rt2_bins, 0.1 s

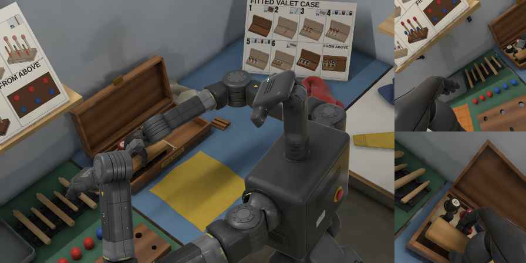R 575 44 88, 0 0 -100, 99 -14 0, 38, tips 15 20 124, 24 73 126, 6 74 125, -10 43 56, -22 42 51. L 380 388 356, 0 0 -100, -100 0 0, 96, tips 15 12 123, 21 -106 124, 4 -106 125, -13 -107 122, -28 -104 102. Base. Camera -424 986 1496, 45 -57 -69, -81 -58 -5

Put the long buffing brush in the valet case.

0 129 128 127 128 128 128 192 128 128 128 128 128 128 128 128 128 128 128 128 128 128 128 128 128 128 128 128 128 0 128 128 128 128 128 128 128 128 128 128 128 128 128 128 128 128 128 128
